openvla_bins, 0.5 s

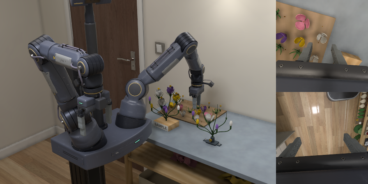R -147 119 1255, 4 93 36, 67 -29 68, 110. L 351 78 2134, 4 93 36, -54 32 -78, 48. Base. Camera 973, -4 -93 -36

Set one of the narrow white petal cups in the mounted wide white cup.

128 128 128 128 128 128 255 129 158 140 128 130 129 112 128 128 128
